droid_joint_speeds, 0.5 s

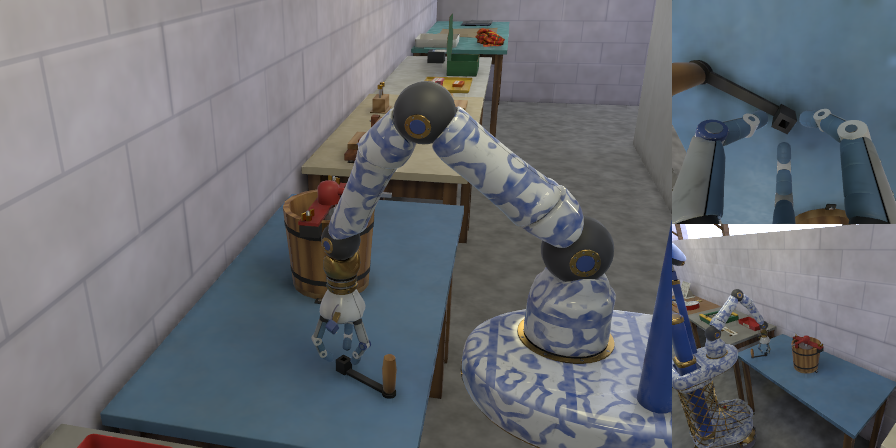R joints -10 43 -21 114 31 28 -5, 471 -53 45, -1 0 -100, 88 -48 -1, 42, tips 0 -29 147, 25 15 146, -25 14 146. Torso joints 523. Base. Camera 191 1034 814, 24 -89 -40, -97 -25 -2

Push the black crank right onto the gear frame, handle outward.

[0.05, 0.09, 0.07, -0.02, 0.04, -0.08, -0.04, 0.74, 0.000, 0.005, -0.002, -0.001, -0.001, 0.000, 0.001, 0.000, 0.001, 0.000, 0.000, 0.000, 0.000]
